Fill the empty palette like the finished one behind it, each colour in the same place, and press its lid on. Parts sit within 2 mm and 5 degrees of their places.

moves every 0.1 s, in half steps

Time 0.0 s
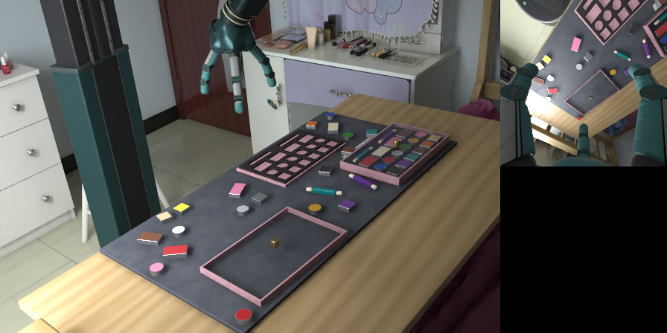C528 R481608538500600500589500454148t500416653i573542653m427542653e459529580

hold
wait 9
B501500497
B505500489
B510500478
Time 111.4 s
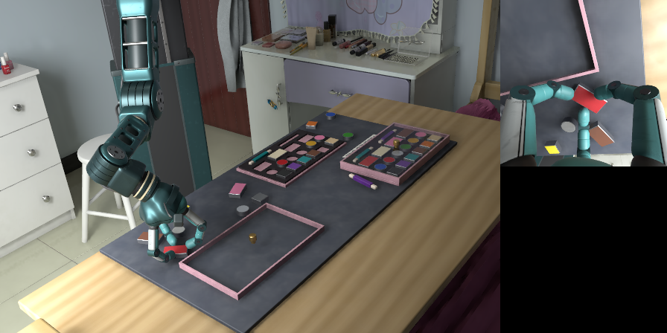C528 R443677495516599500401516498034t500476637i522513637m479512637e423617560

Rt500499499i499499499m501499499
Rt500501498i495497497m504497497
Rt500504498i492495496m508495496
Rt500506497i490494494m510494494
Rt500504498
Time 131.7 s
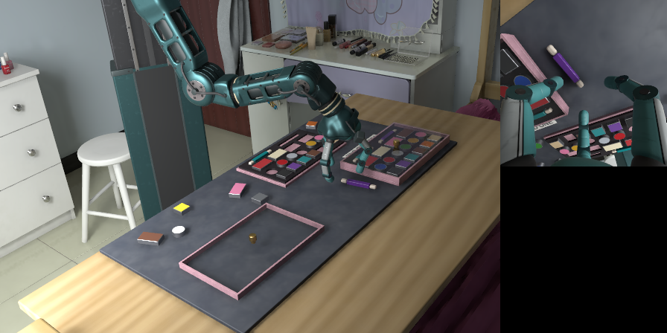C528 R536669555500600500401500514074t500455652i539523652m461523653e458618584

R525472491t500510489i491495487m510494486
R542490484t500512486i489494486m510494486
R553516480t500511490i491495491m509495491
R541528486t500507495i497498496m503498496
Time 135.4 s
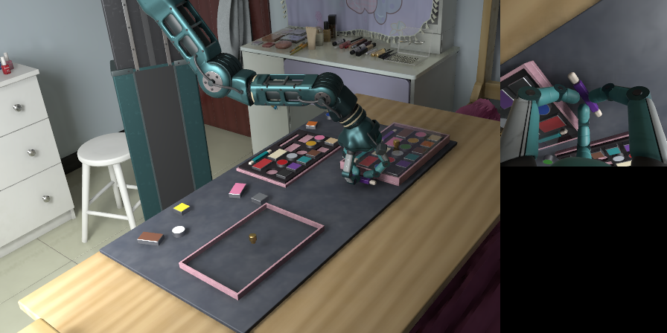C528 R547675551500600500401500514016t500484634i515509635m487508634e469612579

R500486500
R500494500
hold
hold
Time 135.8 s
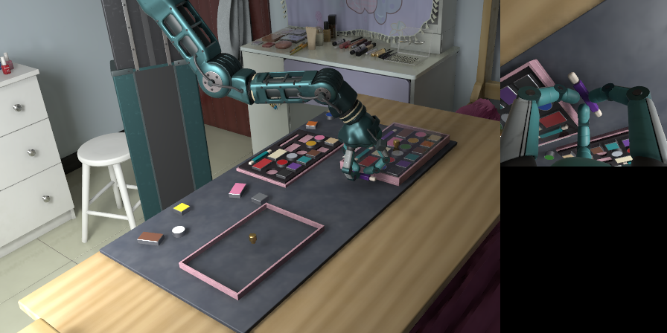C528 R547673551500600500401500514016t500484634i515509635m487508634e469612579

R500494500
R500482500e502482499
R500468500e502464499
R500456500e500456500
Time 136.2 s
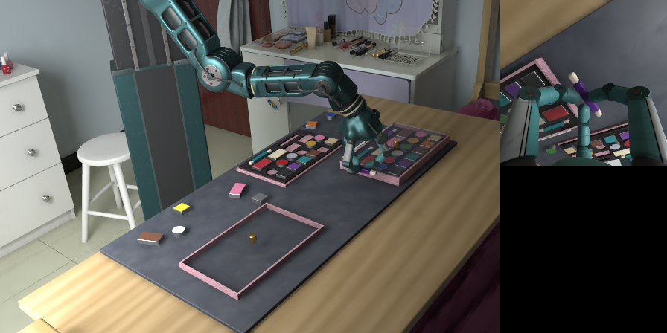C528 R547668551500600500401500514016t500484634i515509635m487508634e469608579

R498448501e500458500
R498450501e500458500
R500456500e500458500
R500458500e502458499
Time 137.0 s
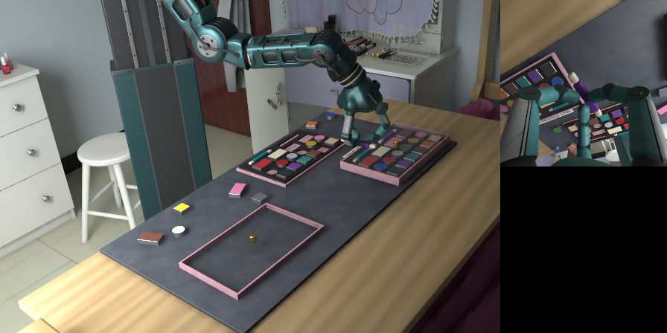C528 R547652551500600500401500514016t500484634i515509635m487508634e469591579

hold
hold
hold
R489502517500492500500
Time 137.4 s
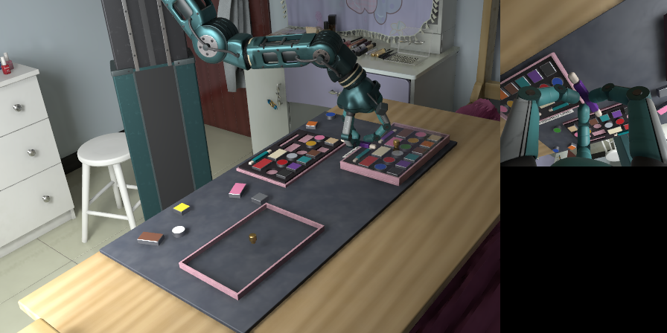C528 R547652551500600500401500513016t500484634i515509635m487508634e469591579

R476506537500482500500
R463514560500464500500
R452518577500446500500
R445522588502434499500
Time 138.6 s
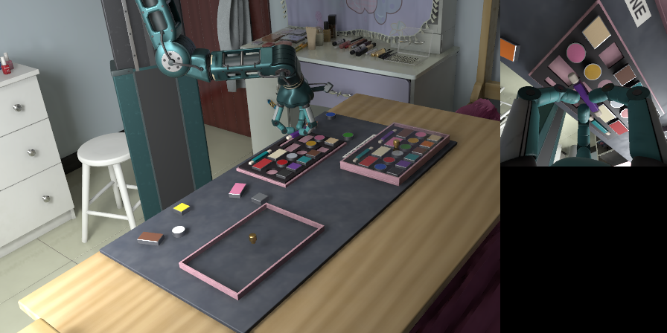C528 R512668608501600500468501405016t500484634i515509635m487508634e441602596

R460532564503466501500
R475528542503482501500
R486524523
R492516510
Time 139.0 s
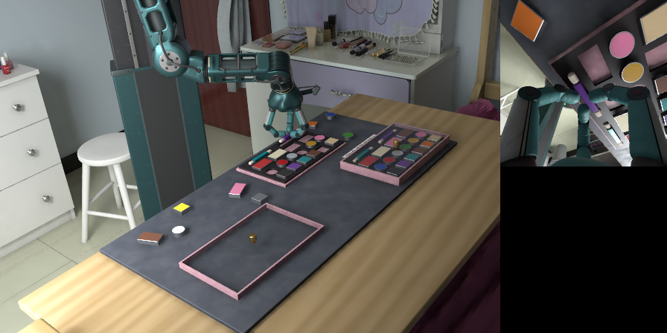C528 R507674616501600501479501402016t500484634i515509635m487508634e439603597

R497508502
hold
hold
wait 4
R501502497
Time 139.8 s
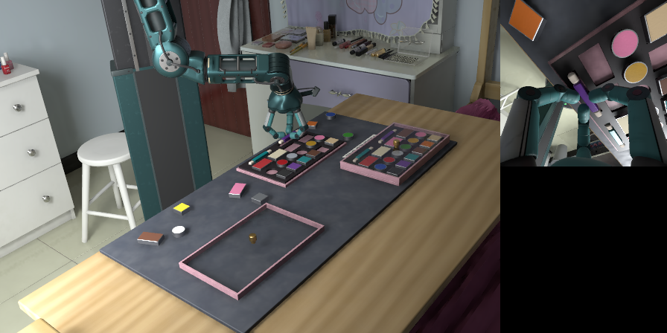C528 R507675616501600502479502402016t500484634i515509635m487508634e438603597

hold
hold
R500504500
R500506500
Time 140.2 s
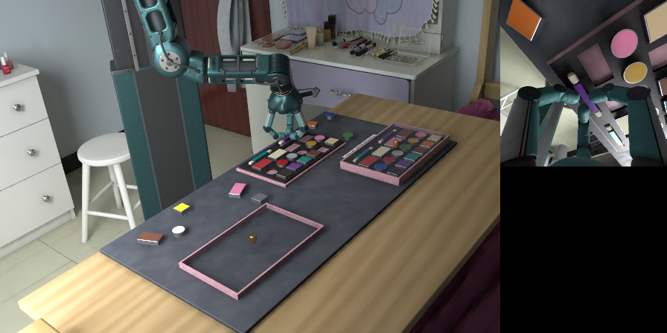C528 R507676616501600502479502402016t500484634i515509635m487508634e439603597

R500504500
hold
hold
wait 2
R500500500
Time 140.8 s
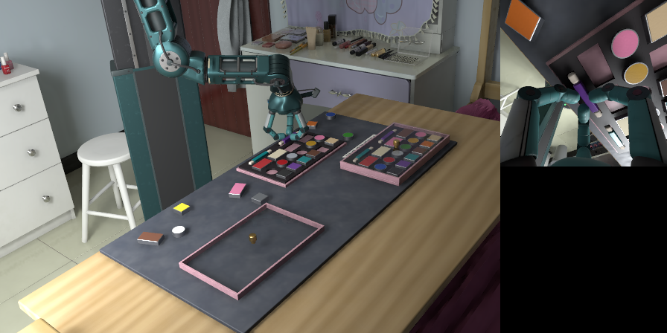C528 R507676616501600502479502402016t500484634i515509635m487508634e439603597

R500496500
hold
R498498501
hold
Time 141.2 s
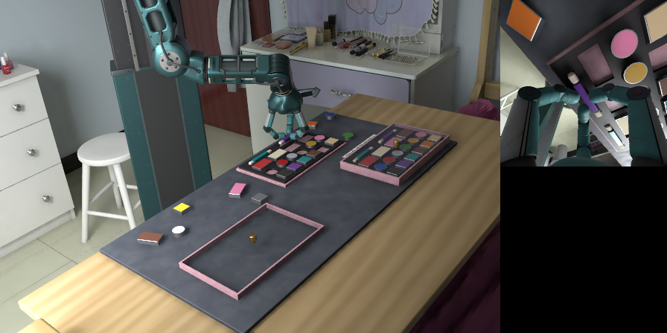C528 R507675616501600502479502402016t500484634i515509635m487508634e439603597

R498502501
R500504500
R500506500
hold
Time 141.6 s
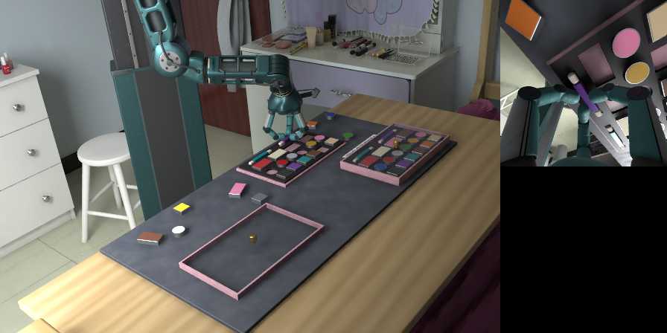C528 R507676616501600502479502402016t500484634i515509635m487508634e439603597

R500502500
hold
hold
hold
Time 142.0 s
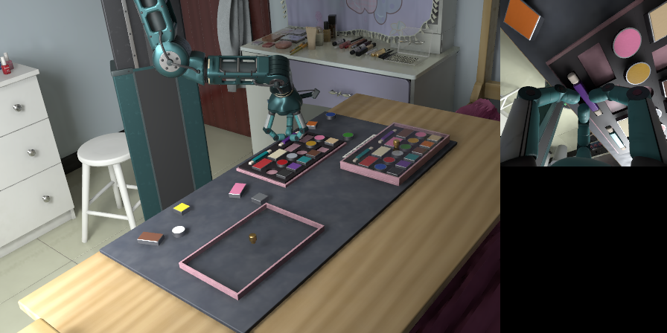C528 R507676616501600502479502402015t500485634i515509635m487507634e439603597

R500500500498500504500m502499499
R500500500496500505500t500498501i498499499m499500500
Rt500496502i501501500m497502502
Rt500495502i502501501m495503502
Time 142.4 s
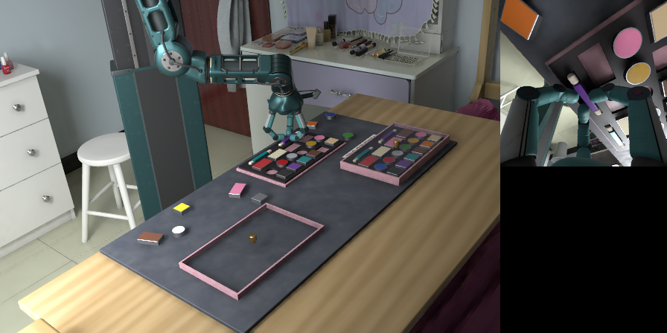C528 R507676616499600500479500402019t500482635i516509635m486508635e440603598

R500496500t500496502i502501501
R500492500t500498501
R500486500t500500501
R501480502t500498500i503502500m498501500
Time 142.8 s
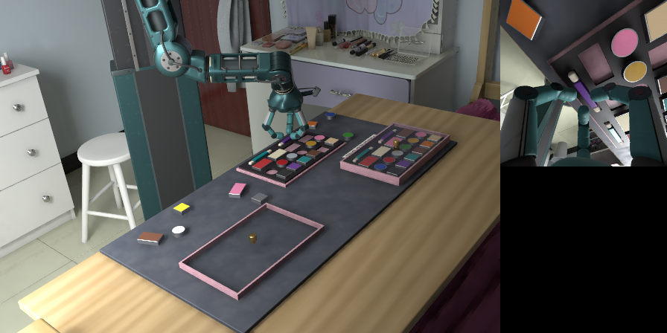C528 R507674616499600500479500402024t500479637i517510636m482510636e439603597

R510476512500504500500t500493500i507504500m494504500
R524474525500510500500
R547474546500524500500
R564480568500536500500
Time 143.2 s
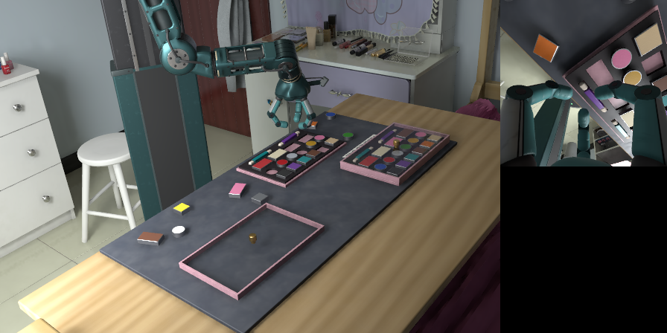C528 R514669623499600500466499406038t500473637i524514636m477514636e443602599

R579488585499544498500
R585496590499548498500
R583502591501548497500
R578508587501544497500
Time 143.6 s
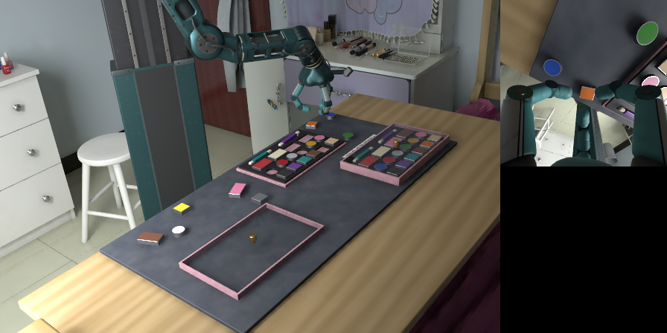C528 R532668643499600499436499424039t500472637i524514636m476514636e458597607

R564514568501532497500
R546518549501520497500
R526520526502510499500
R512516511
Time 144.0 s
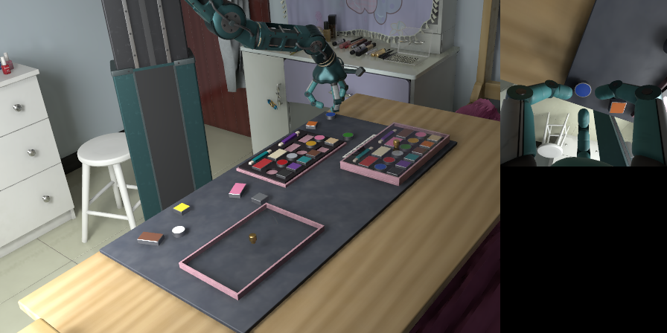C528 R541672652499600500426499433039t500472637i524514636m476514636e472588617

hold
R499502498
hold
hold
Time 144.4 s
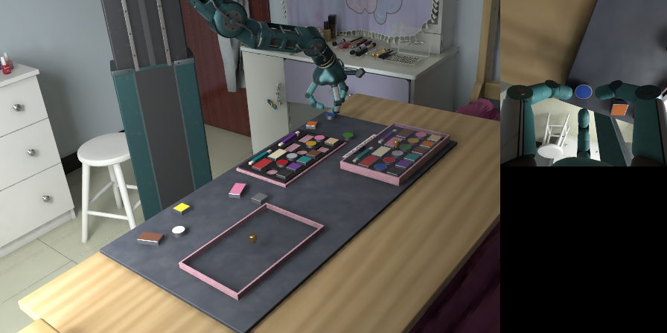C528 R541673653500600500426500433039t500472637i524514636m476514636e473587617

hold
R499514498
R497528499t500504500i498499500m502499500
R498526501t500506500i493496500m507496500
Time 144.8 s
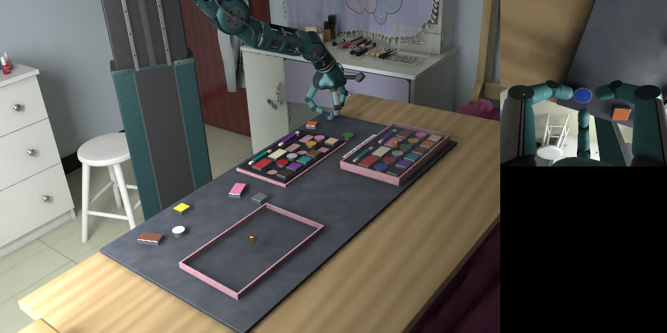C528 R541677652499600500426500433036t500475637i523513636m477513636e475586618

R500518500i496498500m504498500
R500510500t500504500i496498500m504498500
Ri496498500m504498500
Rt500499499i498499499m502499499
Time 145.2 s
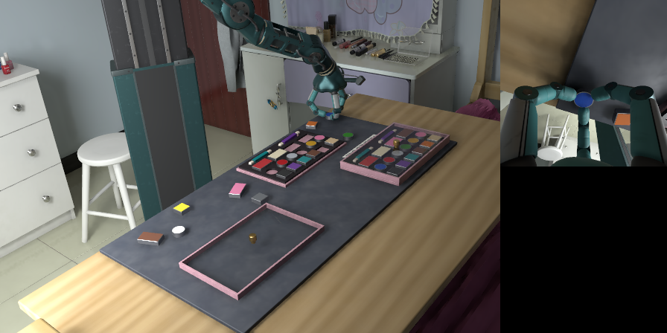C528 R541678653500600500426500433026t500479637i518511637m482511637e478583619

Rt500501498i496498497m504498497
Rt500503497i493496495m507496495
Rt500504497
Rt500505498i494496497m507496497
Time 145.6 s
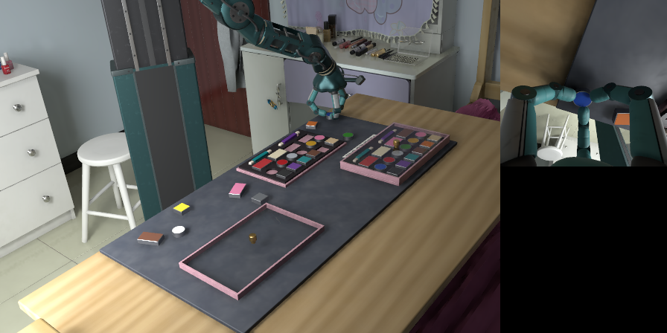C528 R541678653500600500426500433025t500478635i517510635m482510635e478583619

hold
R499496498
R499488498m507495496
R500478500
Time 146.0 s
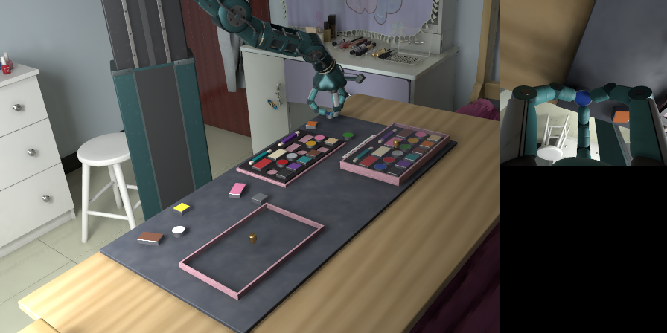C528 R541676652500600500426500433024t500478636i517510636m483510636e476585618

R500474500
R497478499
R499484498
Ri495496497m505496496
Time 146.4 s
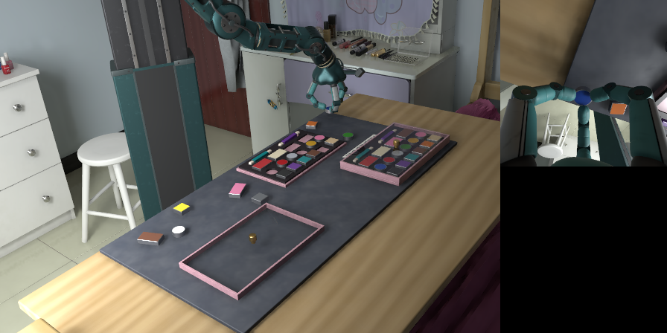C528 R541672652500600500426500433024t500478636i517510636m483510636e472588617

Rt500504498i496497498m503497498
Ri496497498m503497498
Ri496496498m503496498
R500498500i496496497m503496497
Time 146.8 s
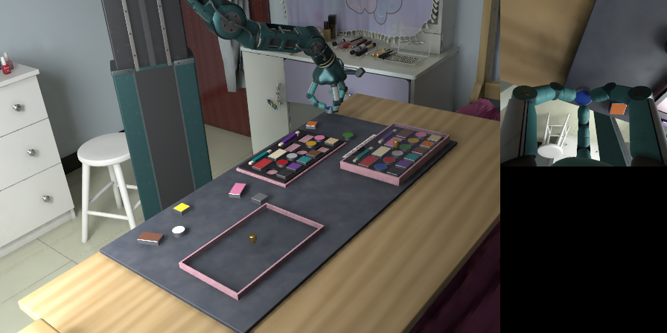C528 R541672652500600500426500433024t500478636i517510636m483510636e473588617

R496492493i496496497m503496497
R488486482i496496497m503496497
R476482459500498500500i496496497m503496497
R463482436499494498500i496496497m503496498
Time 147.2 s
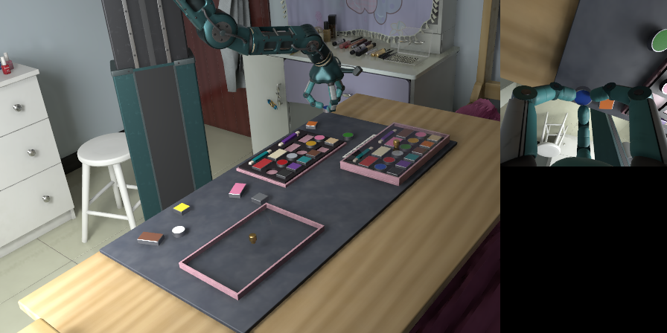C528 R538669646500600500427500432024t500478636i517510636m483510636e467592613

R450484416502494499500i496496497m504496498
R445486404502492499500t500504497i495495496m504495497
R443488401500492500500t500505497i495494496m505495496
R443492401500492500500i494494496m505494496
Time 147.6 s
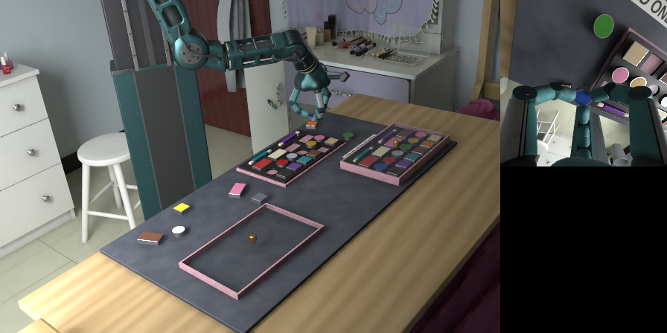C528 R525666625501600501431502428024t500478636i517510636m483510636e450600602

R445496400500492500500i494494496m505494496
R445498400500492500500i494494496m505494496
R443498401498492501500i494494495m505494496
R443500401498492501500i494494495m505494496
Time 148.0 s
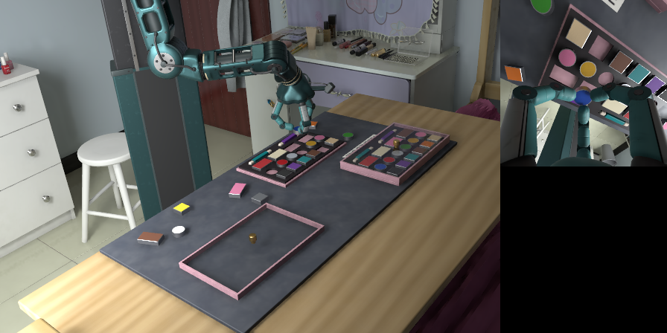C528 R513665603502600502436502424024t500478636i517510636m483510636e436603597

R445504400500492500500i494494495m505494496
R445508400500492500500i494494495m505494496
R448512405498492501500i495494495m505494496
R452518412498494501500i495494495m505494496
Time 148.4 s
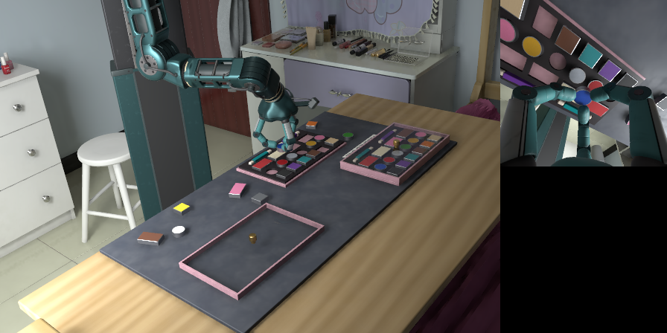C528 R502667584503600502440503420024t500478636i517510636m483510636e430604596

R459522426498496501500i495494496m505494496
R467524442i495494496m505494496
R479526464i495494496m505494496
R490524480i496495496m504495496
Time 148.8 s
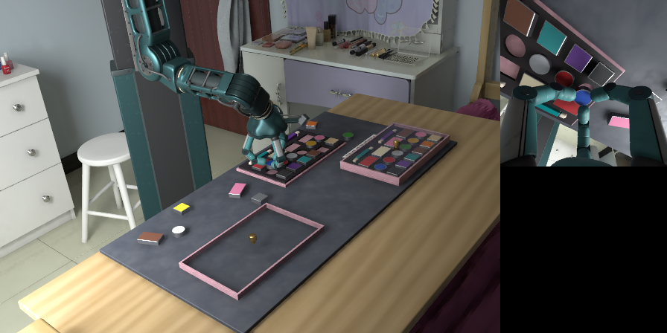C528 R494672571503600502441503419024t500478636i517510636m483510636e430604595

R497516492i496494496m504495496
R501508497i496494496m504494496
Ri496494497m504494497
Ri496494497m504494497
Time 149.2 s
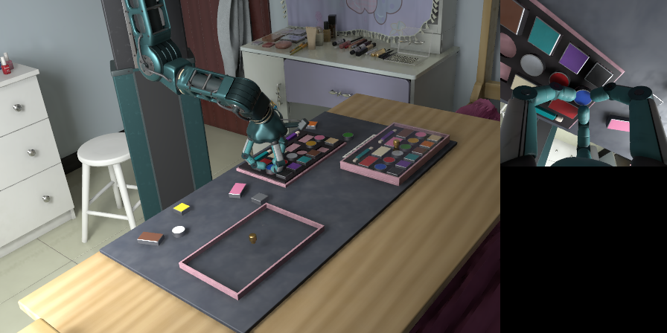C528 R494674571502600502441503419024t500478636i517510636m483510636e431604594

Ri496494497m504494497
Ri496494497m504494497
Ri496494496m504494497
Ri496494496m504494497
Ri496494496m504494496
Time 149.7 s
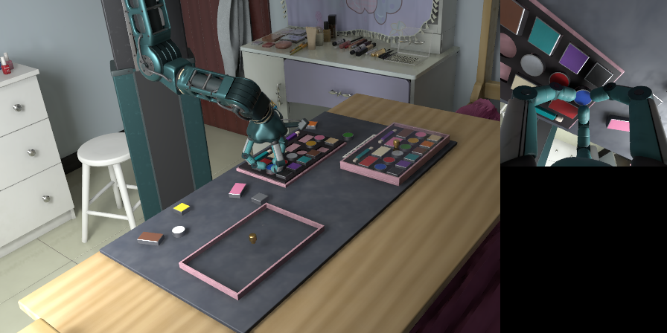C528 R494674571502600502441503419024t500478636i517510636m483510636e431604594

Ri496494497m504494497
Rt500504497i497495497m502496497
Ri497495497m502496497
Ri497495497m502495497
R498504501t500504498i497495497m502495498
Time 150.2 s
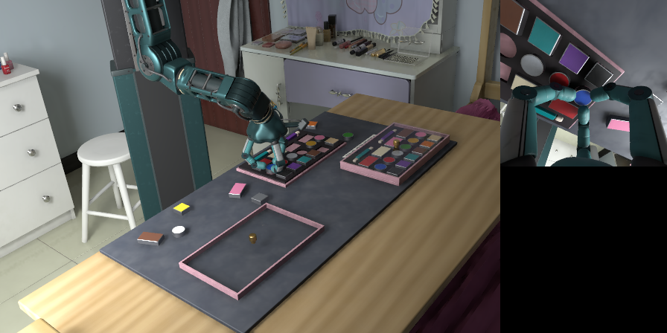C528 R494674571502600502441503419024t500478636i517510636m483510636e431604594

R498506501i497495497m502495498
R500506500i497495497m502496498
Ri497495497m502495498
Ri497495497m502496498
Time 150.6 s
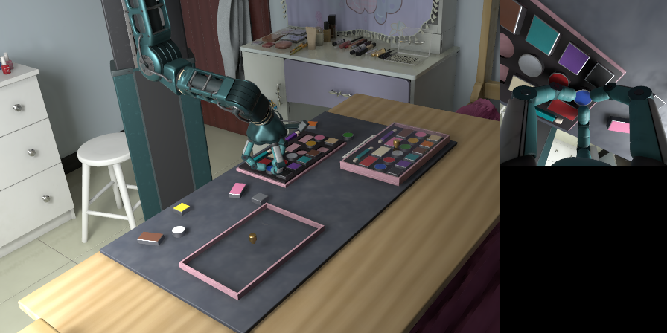C528 R494675571502600502441503419024t500478636i517510636m483510636e431604594

Ri497495497m502496498
Ri497495497m502496498
Ri497495497m502496498
Ri497495497m502496498
Ri497495497m502496498
Rt500503499i498496498m502497499
Rt500501499i499499499m501499499
Rt500499500i501500500m499500500
Rt500498500i501501500m499501500
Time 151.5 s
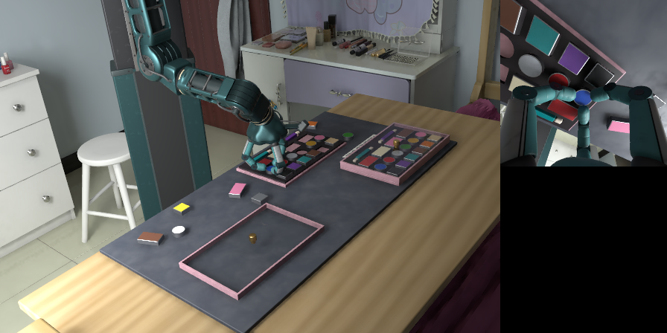C528 R494675571502600502441503419025t500478636i517510636m483510636e431604594

Rt500497500i502501500m498501500
Rt500498500i503502500m497502500
hold
hold
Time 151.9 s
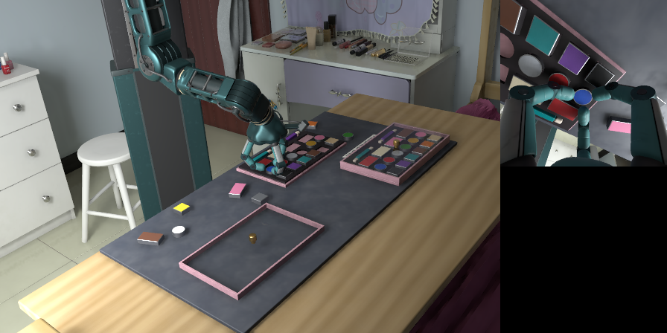C528 R494675571502600502441503419031t500476636i520512636m480512636e431604594

R500498500
R500490500
R501482502
R503476512500496500500
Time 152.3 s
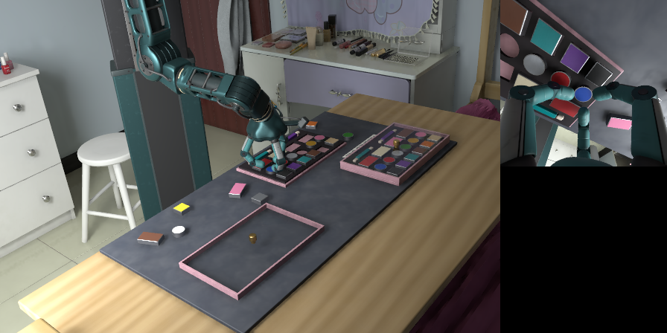C528 R494672571502600502442503419031t500475636i521512636m480512636e431604595

R507474526500492500500
R515474552500486500500m499500500
R522478578499478503500
R527484597498470501500
